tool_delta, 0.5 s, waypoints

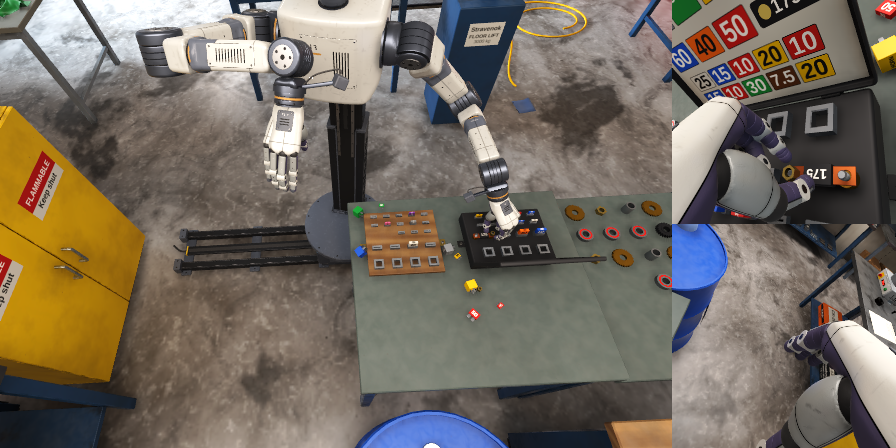R -112 639 525, 0 100 0, -22 0 -98, 96, tips 15 -12 123, 21 106 124, 4 106 125, -13 107 122, -28 104 102. L 469 1063 576, 0 100 0, -53 0 85, 9, tips 25 -30 124, 15 -64 126, 7 -43 74, -10 -41 66, -22 -39 60. Base. Camera 2019, -3 86 50, 100 4 0

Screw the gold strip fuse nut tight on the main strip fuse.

R500500500500500500500 L500500504500501512496t491501501i501510500m500500499r500500499l501500499 B500500500
